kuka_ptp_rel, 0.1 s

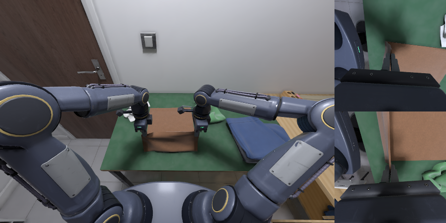R joints 31 35 65 109 -44 81 -36, 371 -145 929, -15 0 -99, 99 -1 -15, 3. L joints -33 23 -15 108 -11 65 116, 372 112 928, -14 0 -99, 99 0 -14, 3. Torso joints 451. Base. Head 0 49. Camera 50 -1 1462, 66 0 -75, 0 -100 0

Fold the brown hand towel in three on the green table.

R: PTP_REL {A1 -1.07, A2 2.20, A3 -1.52, A4 -2.11, A5 -0.60, A6 0.97, A7 -0.68}
R: GRIP(0.5)
L: PTP_REL {A1 1.26, A2 2.32, A3 0.08, A4 -2.15, A5 0.75, A6 0.81, A7 -1.51}
L: GRIP(1.5)
